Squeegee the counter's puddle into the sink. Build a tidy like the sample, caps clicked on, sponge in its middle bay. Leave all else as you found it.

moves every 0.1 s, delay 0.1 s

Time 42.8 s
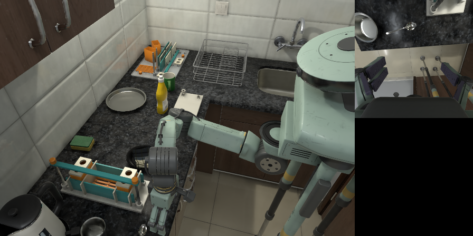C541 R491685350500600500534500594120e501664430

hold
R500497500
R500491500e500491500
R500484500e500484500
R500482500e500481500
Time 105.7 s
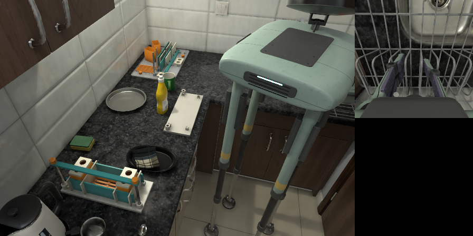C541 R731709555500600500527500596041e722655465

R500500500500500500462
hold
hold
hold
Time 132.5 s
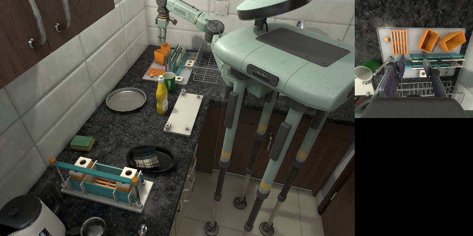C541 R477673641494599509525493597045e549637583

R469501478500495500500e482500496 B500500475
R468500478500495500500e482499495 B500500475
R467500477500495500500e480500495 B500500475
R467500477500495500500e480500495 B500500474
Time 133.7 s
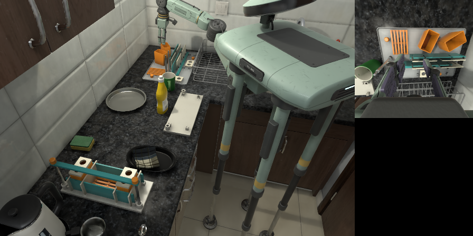C541 R477673641495599509525493597045e552638587

R469500478500495501500 B500500476
R469500478500495501500 B500500476
R470500479500495500500 B500500477
R472500481500495500500e480498492 B500500478
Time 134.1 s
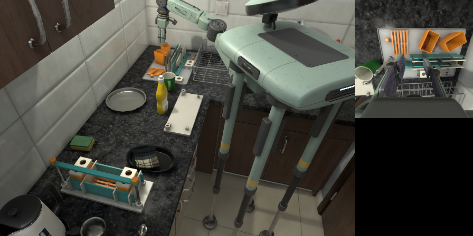C541 R476673641494599509524493597045e552638588

R473500481500496500500 B500500479
R475500482500496500500 B500500479
R476500483500496500500 B500500481
R477500484500496500500 B500500482
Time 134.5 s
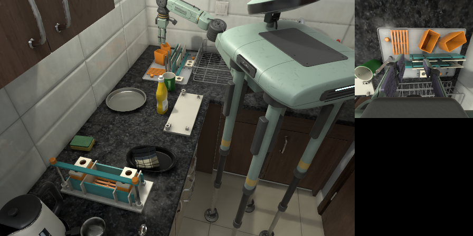C541 R477673641494599509524493597045e553638588

R478500485500497500500 B500500483
R480500486500497500500 B500500485
R482500487500497500500 B500500486
R484500488500497500500 B500500487
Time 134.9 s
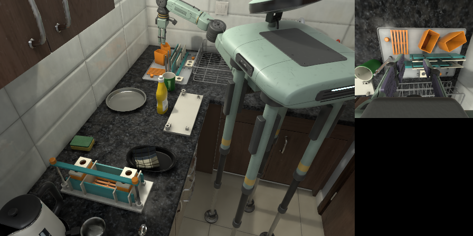C541 R476673641494599508524493597045e552639588

R486500490 B500500488
R487500492500498500500 B500500490
R489500493 B500500492
R491500494e495498495 B500500493
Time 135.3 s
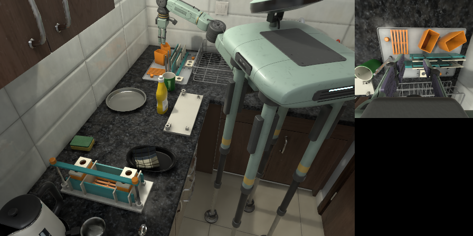C541 R477673641494599508524493597045e552639588

R493500495500499500500e497498496 B500500494
R495499497e498499497
R497500498500499500500e499499498 B500500498
hold
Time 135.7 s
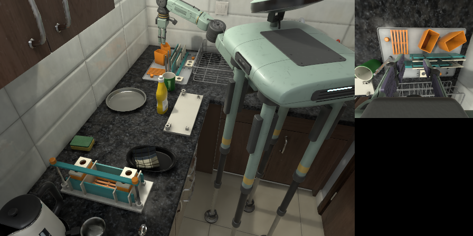C541 R477673641494599508525493597045e552638587

R500500500
hold
hold
hold
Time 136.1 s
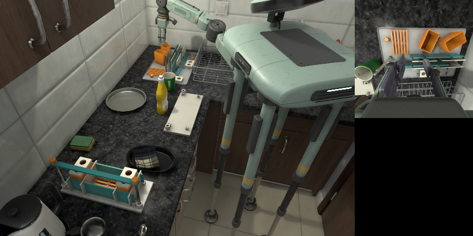C541 R477673641494599509524493597045e551638587

R494509497500500501540
R487519494499500502540
R480530492499500504540
R475536490499500505538
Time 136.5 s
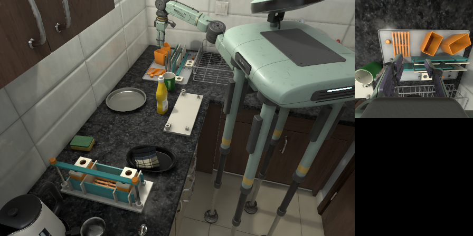C541 R473678640493599508525494597056e552640588

R472543488499499505500
R470546487499499505500e495521504
R471548488499500506500e497521504
R474547489499500506500
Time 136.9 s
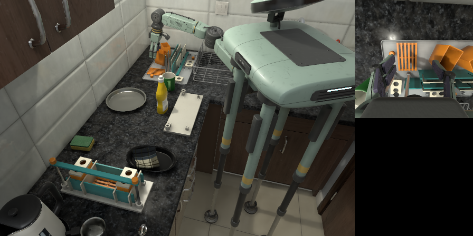C541 R462696635486599507524497597090e550648590

R480545492499500504500
R485540494499499503500
R492531497
R496522498
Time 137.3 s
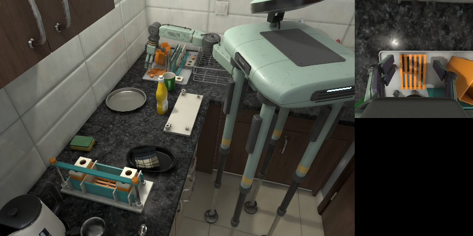C541 R454713632481598505524500597091e548658591

R499511500500500501500
hold
hold
hold
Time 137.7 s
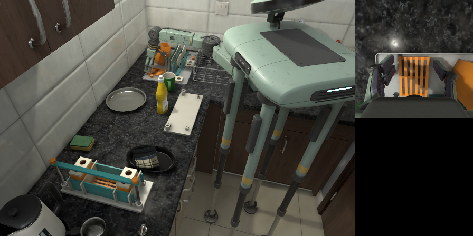C541 R454717632480598505524500597091e548661592

R500505501
R501510502
R501512502
R501509501
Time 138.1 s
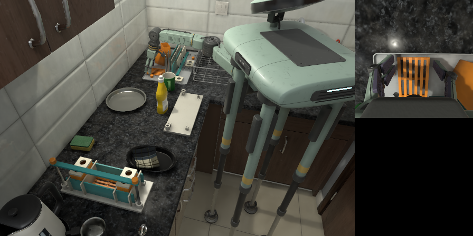C541 R454720632480598505524500597091e549662592

R500505499e501497500
Re500497500
R499500498
hold
